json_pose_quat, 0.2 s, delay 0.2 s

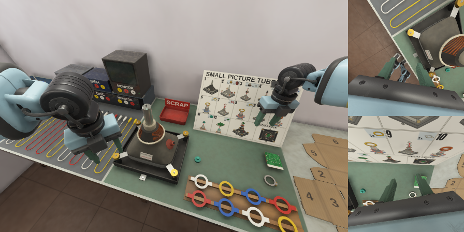R 575 -378 144, -1 0 -100, 0 -100 0, 52. L 406 194 195, 0 0 -100, 51 -86 0, 56. Base. Head 0 44. Camera 196 1 554, 72 0 -70, -1 -100 0
{"right": {"position": [0.575, -0.378, 0.144], "rotation": [0.001, -1.000, 0.001, 0.007], "gripper": 0.052}, "left": {"position": [0.406, 0.194, 0.195], "rotation": [0.002, 0.964, 0.265, 0.000], "gripper": 0.056}, "base": [0.000, 0.000, 0.000], "head": [-0.006, 0.772]}

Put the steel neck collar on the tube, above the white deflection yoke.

{"right": {"position": [0.575, -0.379, 0.144], "rotation": [0.002, -1.000, 0.001, 0.007]}, "left": {"position": [0.405, 0.193, 0.196]}, "base": [0.000, -0.036, -0.035]}
